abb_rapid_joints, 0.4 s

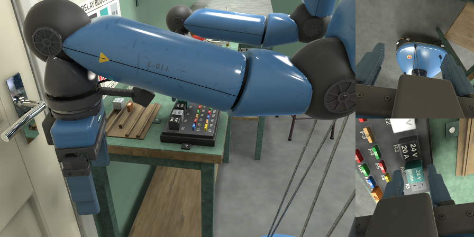R joints 14 -5 103 0 -97 -89, 396 -294 886, 0 0 -100, 97 -26 0, 41. L joints -5 21 87 0 -109 5, 558 171 988, 0 0 -100, 0 -100 0, 94. Torso joints 805. Base. Camera 438 538 1303, -2 -86 -51, -100 5 -4
T_ROB_R: MoveAbsJ [14.0,-5.0,102.6,0.0,-97.5,-88.8], vmax, fine, tool0;
T_ROB_R: g_MoveTo 40.9;
T_ROB_L: MoveAbsJ [-5.3,21.5,87.1,0.0,-108.6,5.3], vmax, fine, tool0;
T_ROB_L: g_MoveTo 94.0;
Set_torso [805.0];
Set_base [0.0,0.0,0.0];

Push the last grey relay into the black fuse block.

T_ROB_R: MoveAbsJ [14.1,7.0,94.4,0.1,-101.4,-88.9], vmax, fine, tool0;
T_ROB_L: MoveAbsJ [-5.3,21.6,86.9,0.0,-108.5,5.3], vmax, fine, tool0;
Set_base [0.0,0.1,0.0];
